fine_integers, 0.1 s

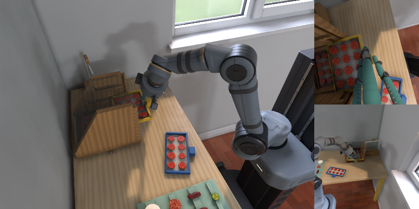R 484 -305 126, 7 -50 -86, -88 -44 18, 39. Base. Camera 648 413 768, -21 -71 -68, -95 30 -2
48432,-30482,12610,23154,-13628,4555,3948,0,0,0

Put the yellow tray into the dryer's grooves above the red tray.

50932,-30533,12610,23182,-13611,4731,118,1,5,0
